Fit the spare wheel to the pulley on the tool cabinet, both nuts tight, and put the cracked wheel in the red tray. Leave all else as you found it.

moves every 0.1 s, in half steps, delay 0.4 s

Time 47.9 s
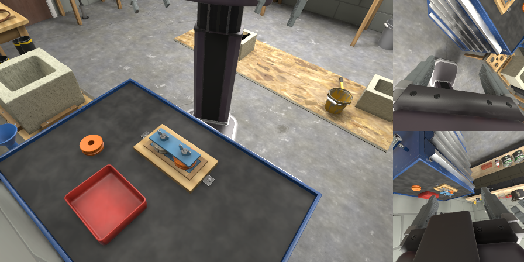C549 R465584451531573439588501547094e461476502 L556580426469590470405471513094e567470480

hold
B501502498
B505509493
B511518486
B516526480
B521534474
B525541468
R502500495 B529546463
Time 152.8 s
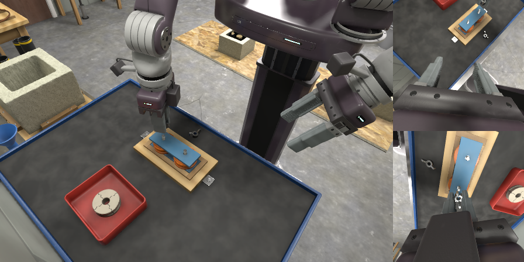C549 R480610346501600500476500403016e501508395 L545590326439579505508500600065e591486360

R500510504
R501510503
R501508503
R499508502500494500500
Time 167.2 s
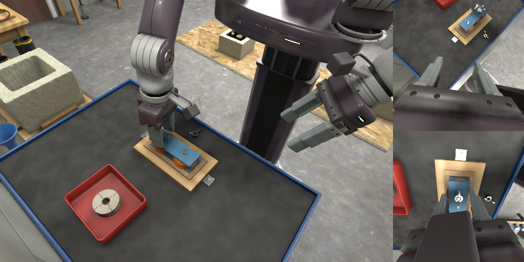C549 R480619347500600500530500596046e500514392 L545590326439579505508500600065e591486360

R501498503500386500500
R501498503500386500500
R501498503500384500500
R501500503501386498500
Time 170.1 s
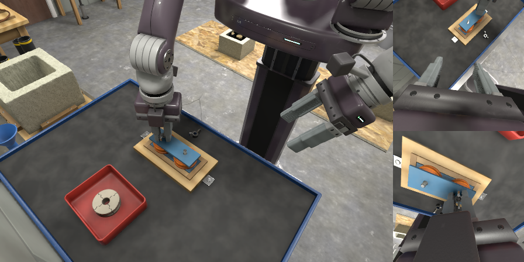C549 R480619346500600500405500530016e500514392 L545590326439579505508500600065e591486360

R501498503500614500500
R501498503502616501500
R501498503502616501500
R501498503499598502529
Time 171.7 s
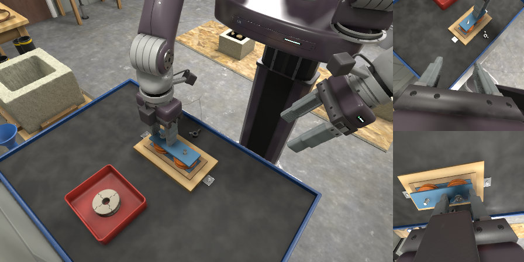C549 R480619347500600500410500544045e500514392 L545590326439579505508500600065e591486360

R501498503501386498500
R499498502498386499500
R499498502498386499500
R500498504500400500460
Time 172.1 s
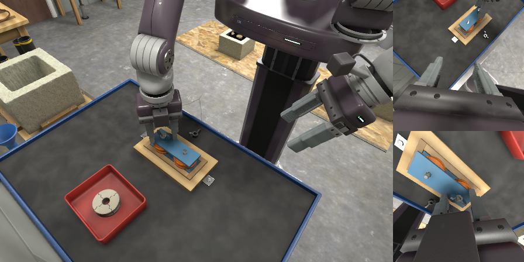C549 R480619346500600500408500460045e500514392 L545590326439579505508500600065e591486360

R501498503500482500460
R501498503499568502463
R501498503499608502500
R501498503500614500500
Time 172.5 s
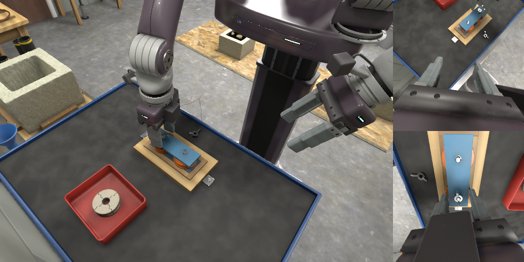C549 R479619347500600500468500405037e500514392 L545590326439579505508500600065e591486360

R501498503500616500500
R499498502500616500500
R499498502500616500500
R499498502499614502500
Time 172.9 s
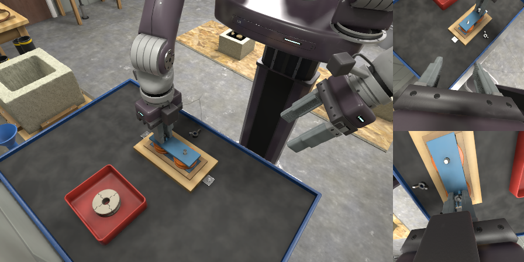C549 R480619347500600500416500446016e500514392 L545590326439579505508500600065e591486360

R499498502499614502500
R501498503500614500500
R501498503500614500500
R501498503500614500500
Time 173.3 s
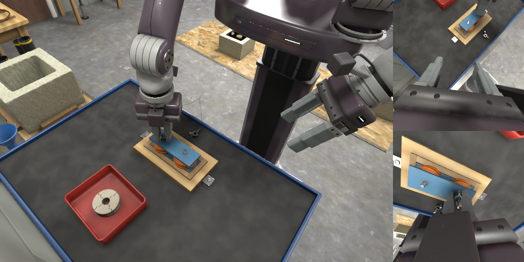C549 R480619346500600500405500530016e500514392 L545590326439579505508500600065e591486360

R501500503500616500500
R501500503499616502500
R501500503499616502500
R501498503500606500500
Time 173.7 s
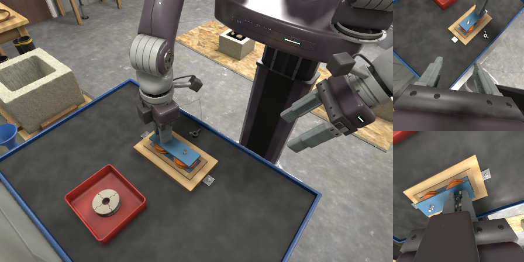C549 R479619347500600500461500592016e500514392 L545590326439579505508500600065e591486360

R501498503500566500500
hold
hold
hold
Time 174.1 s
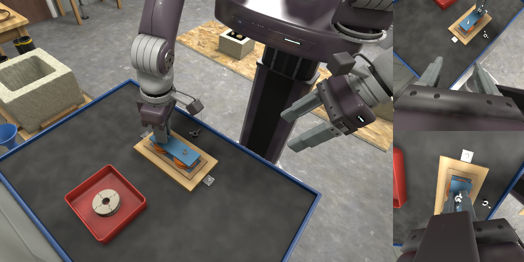C549 R479619347500600500544500590015e500514392 L545590326439579505508500600065e591486360

R501498503500452500530
R501498503500404500500
R501498503501386498500
R499498502501386498500
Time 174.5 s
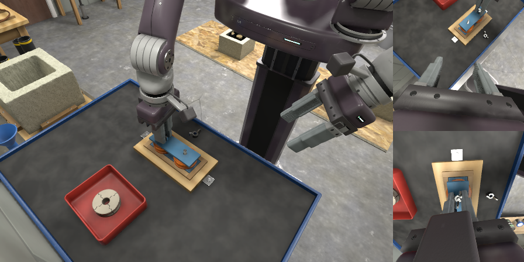C549 R479619347500600500553500585015e500514392 L545590326439579505508500600065e591486360

R499500502499384497500
R499500502498386499500
R501498503500386500500
R501496503500386500500
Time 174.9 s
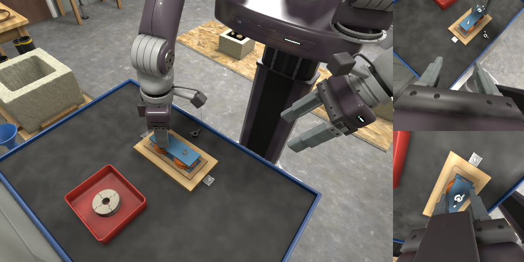C549 R480619347500600500476500597045e500514392 L545590326439579505508500600065e591486360

R501498503500386500500
R500498504501386498500
R501498503501386498500
R499498502498384499500
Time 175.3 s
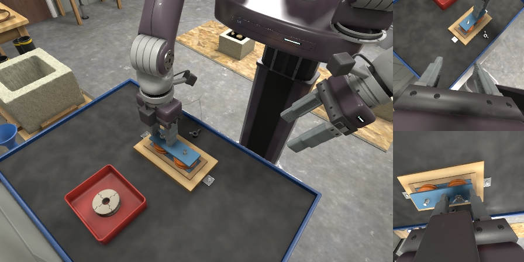C549 R480619346500600500410500544045e500514392 L545590326439579505508500600065e591486360

R499500502498386499500
R501498503500386500500
R501498503500386500500
R501498503500402500460
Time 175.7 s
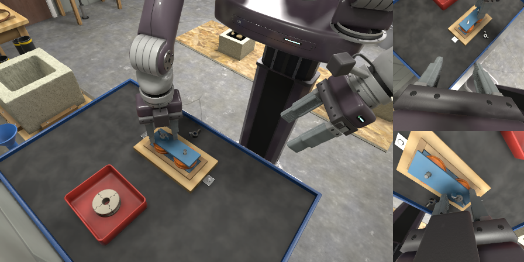C549 R480619346500600500409500459045e500514392 L545590326439579505508500600065e591486360

R501498503500482500460
R499498502500568500460
R498498504499608502484
R498498504499616502500
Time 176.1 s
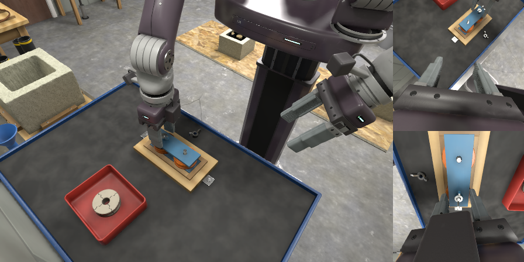C549 R480619346500600500467500405044e500514392 L545590326439579505508500600065e591486360

R499498502500614500500
R501498503500614500500
R501498503499614502500
R501498503499616502500
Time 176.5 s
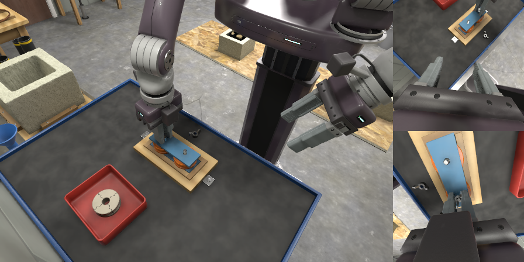C549 R480619346500600500416500446015e500514392 L545590326439579505508500600065e591486360

R501498503500616500500
R501498503500616500500
R501498503502614501500
R501498503502614501500
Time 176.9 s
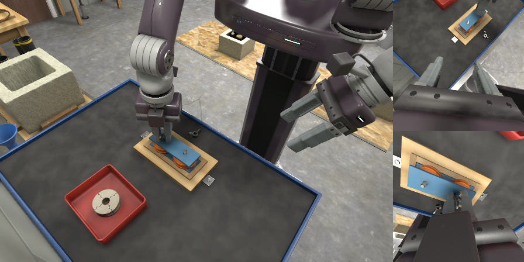C549 R479619346500600500404500530015e500514392 L545590326439579505508500600065e591486360

R501498503499616502500
R501498503499616502500
R501498503500614500500
R501498503500598500530
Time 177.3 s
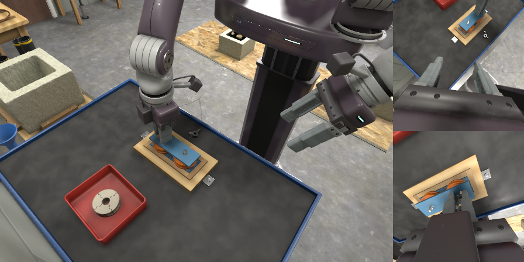C549 R479619347500600500461500592015e500514392 L545590326439579505508500600065e591486360

R502498501500518500500
R502498501500432500500
R499498502500392500500
R498498504500386500500
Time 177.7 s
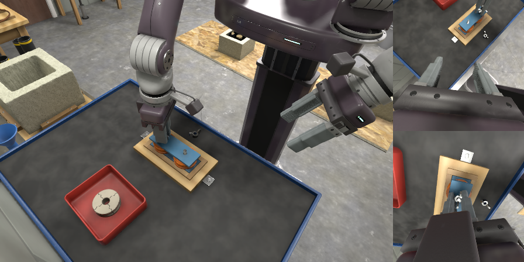C549 R479619347500600500541500591020e500514392 L545590326439579505508500600065e591486360

R500500504500386500500
R501500503501386498500
R501498503501386498500
R499498502498386499500
